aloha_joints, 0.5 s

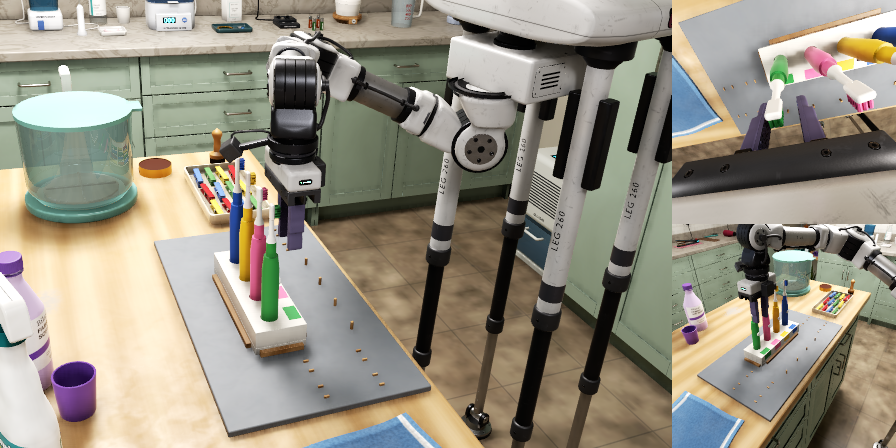R joints 38 112 -81 90 -67 97 73, 749 103 187, 0 1 -100, -29 -96 -1, 32. Torso joints 576. Camera 1312 873 692, -57 -68 -45, -78 62 6
[0.656, 1.959, -1.421, 1.575, -1.172, 1.702, 1.270, 0.29, 0.576]

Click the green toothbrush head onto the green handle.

[0.711, 2.001, -1.226, 1.769, -1.064, 1.786, 1.486, 0.29, 0.576]
